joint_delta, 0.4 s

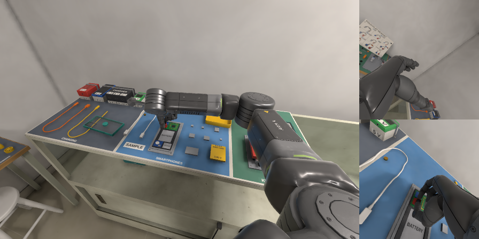R joints 80 43 -82 99 45 -98 97, 538 -259 24, 2 -2 -100, 71 -71 3, 3, tips 18 33 107, 19 57 109, 6 45 64, -10 43 57, -22 41 52. L joints 32 43 36 130 52 -83 94, 412 406 376, 80 -60 -1, -59 -80 -4, 96, tips 15 12 123, 21 -106 124, 4 -106 125, -13 -107 122, -28 -104 102. Torso joints 378. Base. Head -32 39. Camera 66 -44 469, 66 -41 -63, -52 -85 0

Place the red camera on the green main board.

R469540519537478563542497t500502498i500496498m500500500r500500500l500500501 B500500500 E500500
